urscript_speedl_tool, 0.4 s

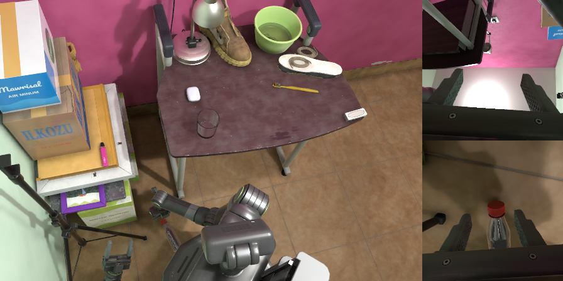R -55 1896 496, 2 99 -13, 86 5 50, 59. L -211 1633 310, 18 -67 72, -89 -42 -17, 80. Camera 1980, 9 89 44, 99 -10 0

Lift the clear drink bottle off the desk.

speedl(in_tool([-0.014, 0.012, 0.107, -0.03, 0.00, 0.05]), a=5) # right
rq_move(144) # right
speedl(in_tool([0.000, 0.000, 0.000, 0.00, 0.00, 0.00]), a=5) # left
rq_move(70) # left
